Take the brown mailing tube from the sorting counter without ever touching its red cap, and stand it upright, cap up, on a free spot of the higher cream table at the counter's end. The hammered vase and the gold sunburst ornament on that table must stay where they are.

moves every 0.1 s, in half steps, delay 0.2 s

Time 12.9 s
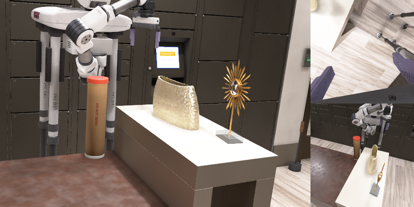C514 R492546701501600500407501537110e426532658

hold
R495502483497498496500
R487506456492494491500e464516491
R476508421484490489500e433520493
R467508396477486486500e412522499
R465502383471484487500e407526504
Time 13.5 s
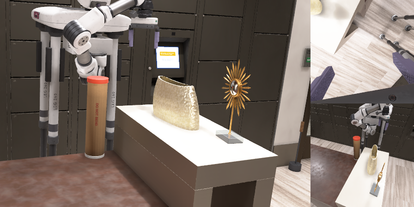C514 R491547696505600496406506535110e423533657

R464498377467482488500e415530504
R470494376465484488500e417524512
R473496375465486487500e414522519
R476500378464488485500e412522527
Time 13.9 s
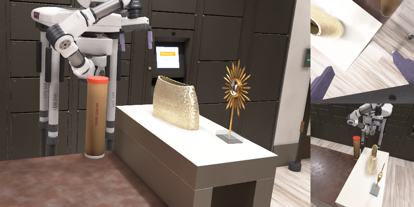C514 R484548672515596478404520521110e406538657

R478504386464488483500e422540517
R480508400464488481500e436560504
R481508414464486481500
R480508430464486481500
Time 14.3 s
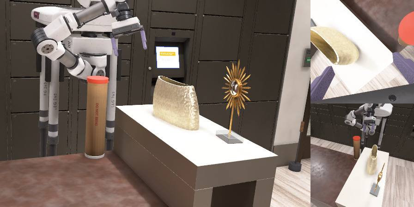C514 R479548649528586458406534507110e390544661

R475504444466484480500
R469502455466480482500
R460500461467478486500
R449502469465478488500
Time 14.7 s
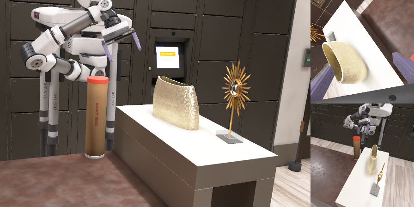C514 R475549635544569443412546487110e378560660

R438502475466478490500
R425508482466476492500
R412514487468474494500
R404524498468474494500
